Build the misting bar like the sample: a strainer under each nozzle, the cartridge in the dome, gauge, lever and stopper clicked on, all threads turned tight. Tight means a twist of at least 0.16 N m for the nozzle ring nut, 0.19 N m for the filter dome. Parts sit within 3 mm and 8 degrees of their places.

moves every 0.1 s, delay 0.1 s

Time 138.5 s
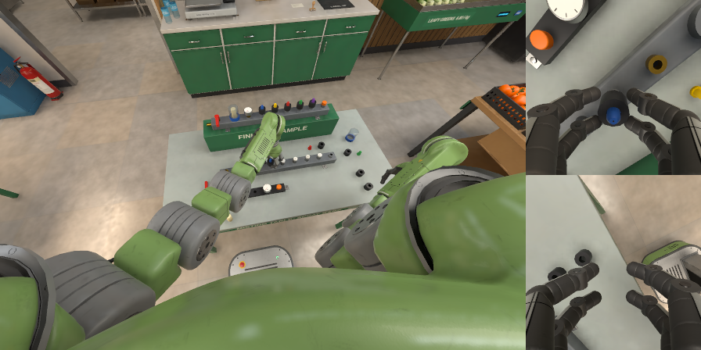C563 R626668322500600500472500404029t518477647i518522646m482522647r482478647e570627274 L506685364500600500411500545028t518522647i518478647m482479646r482521647e474614293 E490562

L499499499500446500500
L499499499500446500500
L499499499500446500500
L499499498500445500500
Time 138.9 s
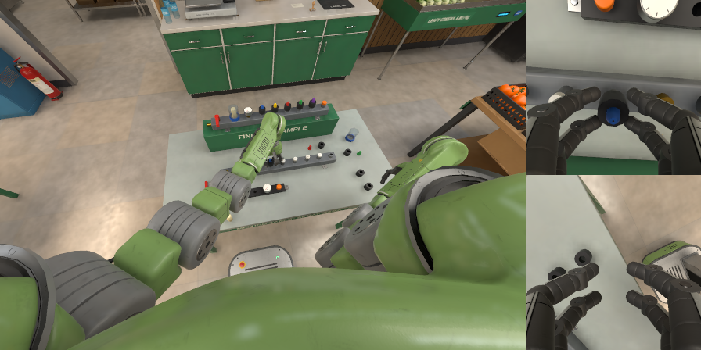C563 R626668322500600500472500404029t518477647i518522646m482522647r482478647e570627274 L506685364500600500406500466028t518522647i518478647m482479646r482521647e474614293 E490562

L499498498500446500500t500497500i500503500m500502500r500497500
L500498499500446500500t500494500i500505500m500505500r500495500
L500499499501449500500r500495500
L499499498501469500500t500495500i500505500m500505500r500495500
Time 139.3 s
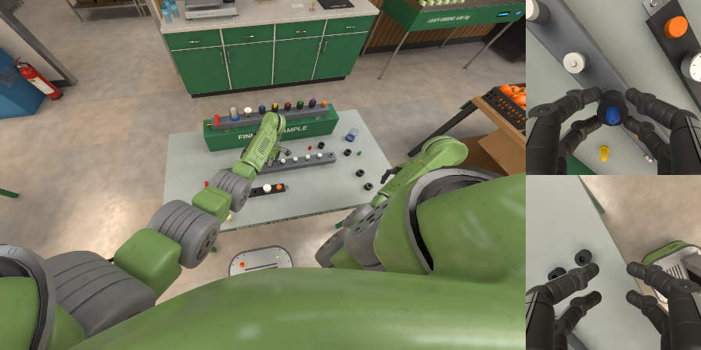C563 R626667322500600500472500404029t518477647i518522646m482522647r482478647e570627274 L506685364500600500470500404021t518518647i518481647m482482647r482518647e474614294 E490562

Lt500496499i500505499m500504499r500495499
L499499499500504500500t500490496i500514495m500514495r500486495
L499499499500514500500t500492496i500512495m500512495r500488495
L499499499500531499500t500494497i500509496m500510496r500490496
